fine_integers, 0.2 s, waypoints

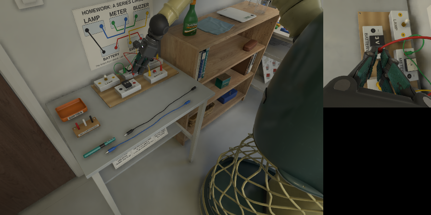R 752 -96 114, 37 32 -87, 66 -75 0, 11. Base. Camera 344 580 647, 27 -64 -72, -92 -38 0
75217,-9579,11399,-26926,-10183,-7089,1064,0,0,0

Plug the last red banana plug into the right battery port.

75141,-9394,8199,-26994,-10198,-7227,0,2,4,-2
